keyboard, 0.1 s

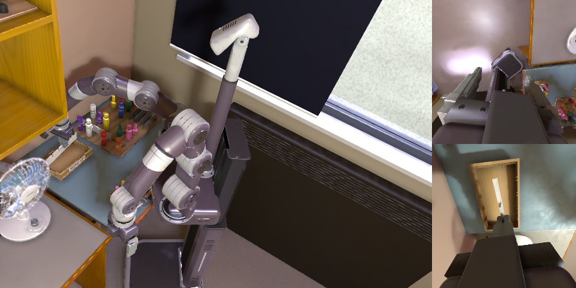R -443 1278 1164, 2 100 6, 93 0 -37, 3. L -80 1072 593, -1 100 -1, -68 0 73, 94. Base. Camera 1426, 15 69 71, 98 -21 0

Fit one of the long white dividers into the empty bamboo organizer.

R> a1 f11 s3 e1 x3
